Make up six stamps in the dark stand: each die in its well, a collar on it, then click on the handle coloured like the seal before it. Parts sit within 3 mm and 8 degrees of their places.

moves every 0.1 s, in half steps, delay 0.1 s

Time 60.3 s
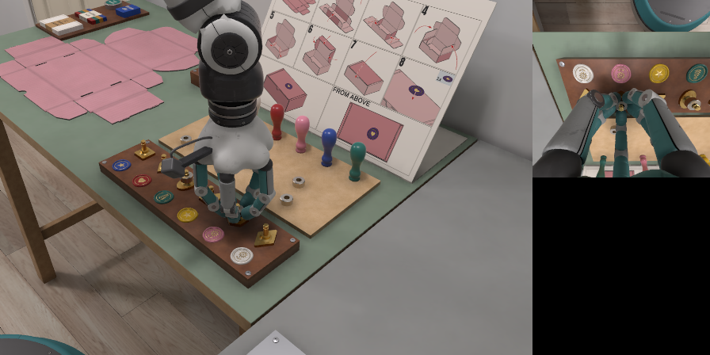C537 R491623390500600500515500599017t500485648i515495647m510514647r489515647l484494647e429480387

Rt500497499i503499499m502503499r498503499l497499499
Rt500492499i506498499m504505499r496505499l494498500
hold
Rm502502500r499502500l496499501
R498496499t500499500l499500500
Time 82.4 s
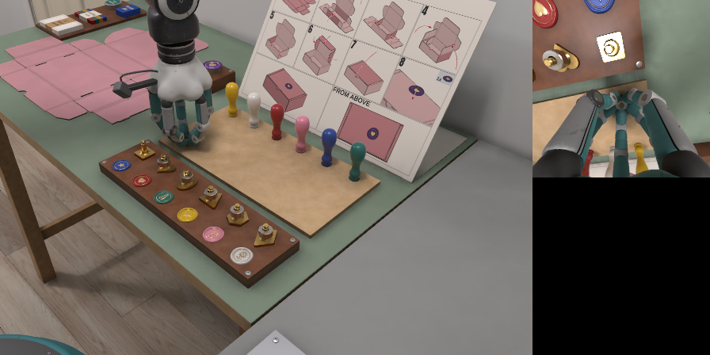C537 R466629445500600500536500593015t500485647i515495647m509513647r491513647l485495647e420479418

R499490497t500506497l507502496
R496476494m495494496r505494496
R479454480
R459436463
R440436446
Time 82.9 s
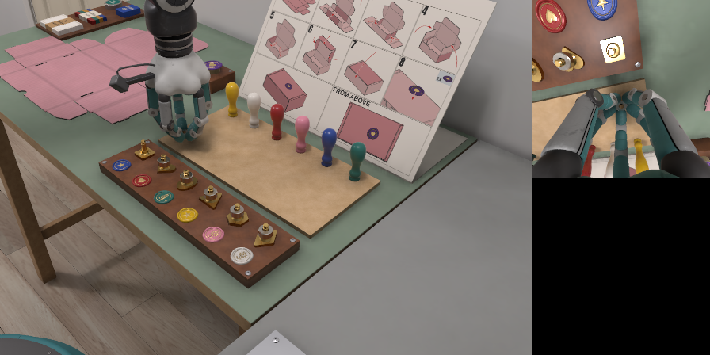C537 R465624444500600500536500593014t500486646i515495647m509513646r491513647l485495646e417475416

R432450438
R447484451
R470512471
R487516487
hold
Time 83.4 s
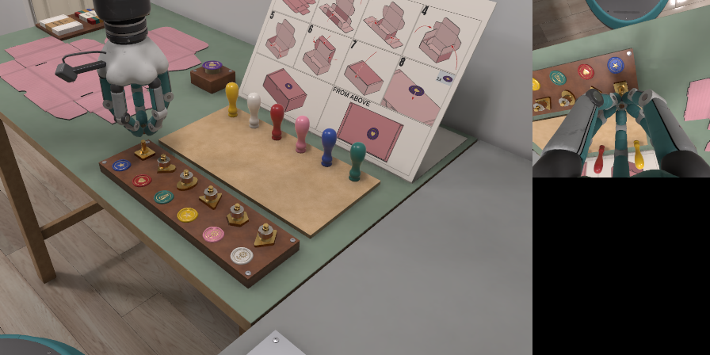C537 R451616432501600500536499593014t500486646i515496647m509513646r490513647l485495646e407464409

hold
R497506497
R497512497
R499514497
R501512498500498500500
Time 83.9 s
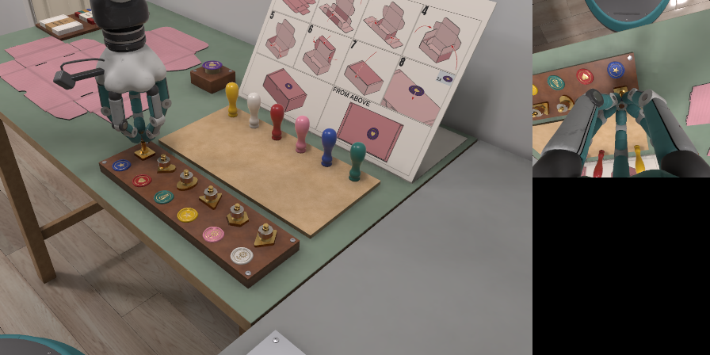C537 R450618431500600500536500593014t500486646i515496647m509513646r490513647l485495646e408465409

R499514497
R499516497t500504498i494502497m496495497r505495497l506501498
R499516497t500501499i498501499m499498499r502498499l502500499
R501512498t500499500i501500500m500501500r499500500l499500500
R499506497r500501500
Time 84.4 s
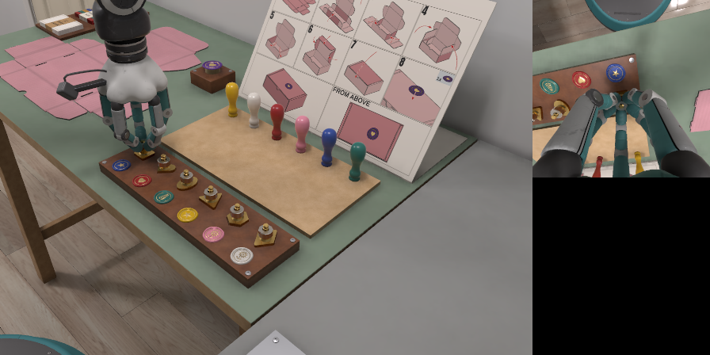C537 R450622431500600500535500594015t500485647i515495647m509513646r490513647l485495647e411468411

R499502497t500499500i501500500m500501500r499501500
Rm501501500l499500500
Rt500497500i503499500m502502500r498502500l497499500
Rt500494500i505498500m503504500r497504500l495498500
hold
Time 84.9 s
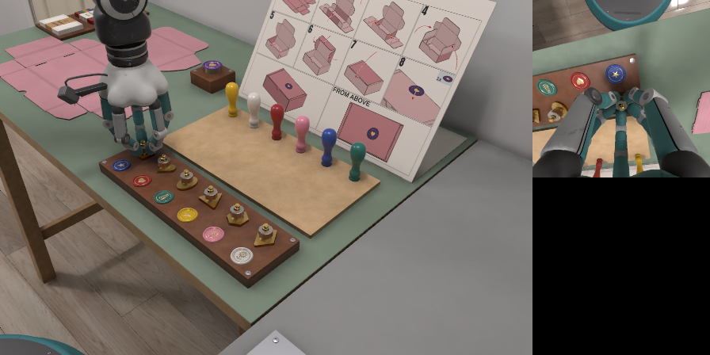C537 R450623431500600500535500594019t500483647i517495647m511515647r489515647l483495647e412468411

Ri503499500
R499496497m501501500
R499490497
R502482501t500498500i501499500m501501500r500501500l499500500
R510464509t500497500i502499500m502502500r499502500l498499500
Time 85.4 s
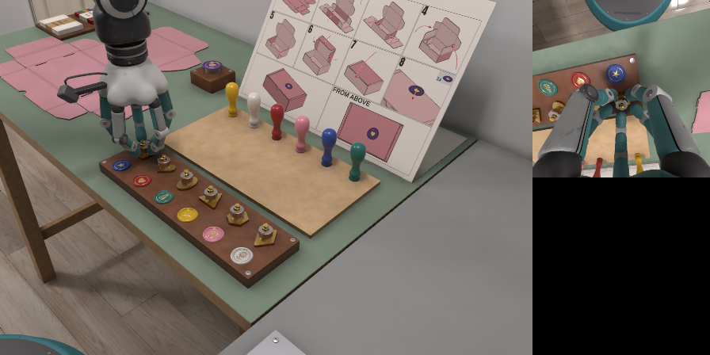C537 R450623431500600500535500594029t500478647i521493647m513518647r486518647l479493647e411468411

R523450525
R543454548500496500500t500499500m501501500
R560468566500490500500l499500500
R570478576500488500500
R572480576500486500500
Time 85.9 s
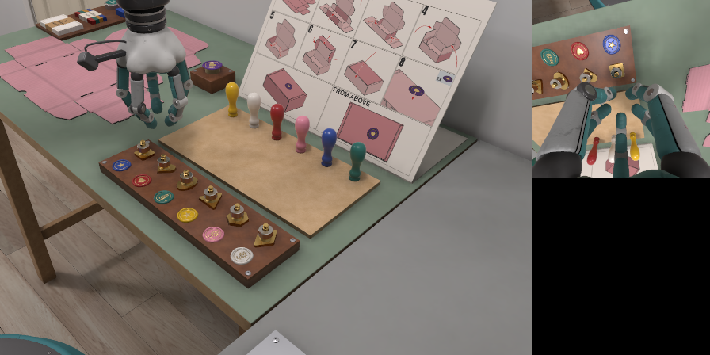C537 R459613441500600500532500595033t500475647i523492647m515520647r485520647l477492647e409467412

R572480576502486501500
R570480576502486501500
R568482575501486498500
R562484569501488498500
R547488549503492499500
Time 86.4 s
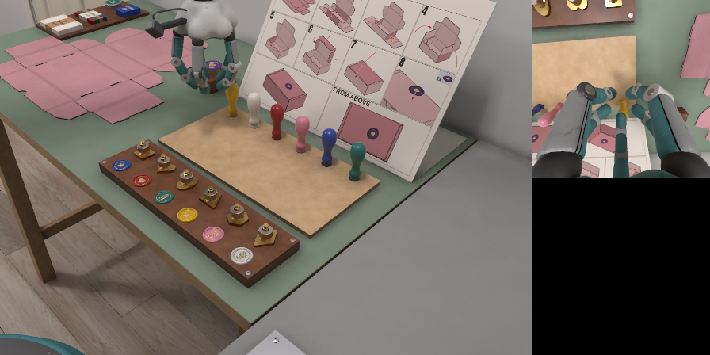C537 R478608461500600500519501598033t500475647i523492647m515520647r485520647l476492647e416476420

R530492531503494499500
R513494513
hold
R499498496500500500500
hold
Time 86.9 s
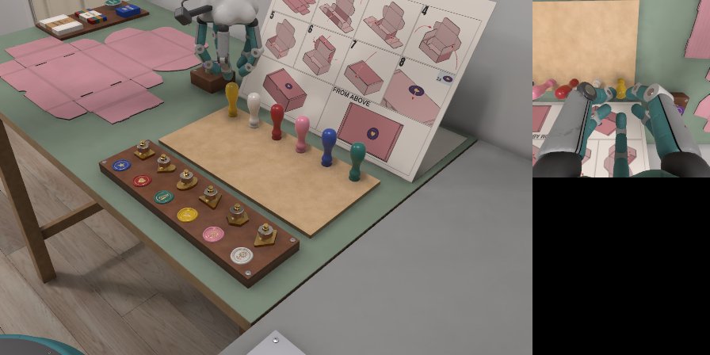C537 R486606470500600500515500599033t500475647i523492647m515520647r485520647l476492647e419481424

hold
R501522498
R501542498
R499548497
R499536497t500502500i497501499m499499500r502498499l502501500
